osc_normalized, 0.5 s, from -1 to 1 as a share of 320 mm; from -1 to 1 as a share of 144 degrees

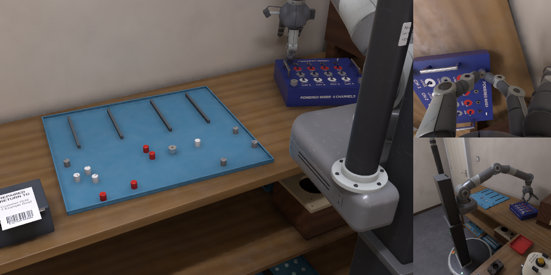R 778 -172 906, 4 -2 -100, 91 -41 5, 8, tips 0 -17 176, 30 125 157, 0 15 178, -30 125 157. Base. Camera -567 600 1549, 79 -28 -55, -33 -94 0

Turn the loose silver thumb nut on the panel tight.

[0.004, 0.002, -0.005, 0.002, 0.000, -0.388, 0.90, 0.000, 0.000, 0.000, 0.000, 0.000, 0.000, 0.000, 0.000, 0.000, 0.000, 0.000, 0.000, 0.000, 0.000, 0.000]
